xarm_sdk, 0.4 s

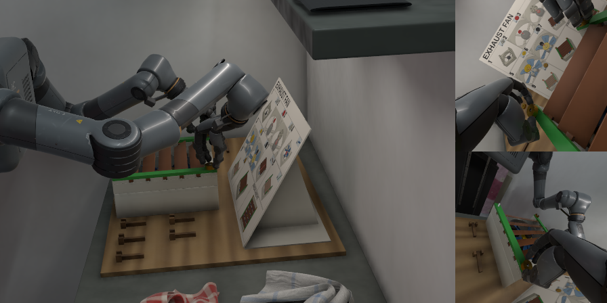R 539 15 142, -7 11 -99, -62 77 13, 21, tips 17 28 124, 25 65 125, 6 65 124, -13 40 66. L 539 252 126, 16 21 -96, -94 33 -8, 12, tips 16 -26 107, 26 -65 109, 6 -45 64, -14 -42 57. Base. Camera 496 -1497 741, 5 93 -36, 100 -8 -5
right.set_servo_cartesian([538.8, 15.0, 141.9, 172.4, 1.0, -141.6])
right.set_gripper_position(185)
right.move_thumb(16.7, 27.7, 123.6)
right.move_index(25.1, 64.7, 124.7)
right.move_middle(5.6, 65.4, 124.3)
right.move_ring(-13.1, 40.4, 66.4)
left.set_servo_cartesian([538.6, 252.3, 125.8, -175.3, 14.5, -108.4])
left.set_gripper_position(105)
left.move_thumb(16.1, -26.2, 107.4)
left.move_index(25.6, -64.6, 109.4)
left.move_middle(5.6, -44.5, 64.1)
left.move_ring(-13.5, -42.4, 56.9)
base.move(0.0, 0.0, 0.0)

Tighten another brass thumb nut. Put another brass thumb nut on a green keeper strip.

right.set_servo_cartesian([538.8, 15.2, 134.7, 172.5, 1.0, -141.5])
right.set_gripper_position(20)
right.move_thumb(17.8, 33.6, 121.9)
right.move_index(25.1, 60.9, 123.9)
right.move_middle(5.6, 63.4, 124.3)
right.move_ring(-13.1, 40.5, 65.1)
left.set_servo_cartesian([541.7, 253.4, 142.6, -175.5, 14.1, -108.5])
left.set_gripper_position(250)
left.move_thumb(17.2, -16.2, 108.5)
left.move_index(26.8, -76.5, 109.2)
left.move_middle(5.6, -44.5, 70.1)
left.move_ring(-13.5, -41.4, 61.9)
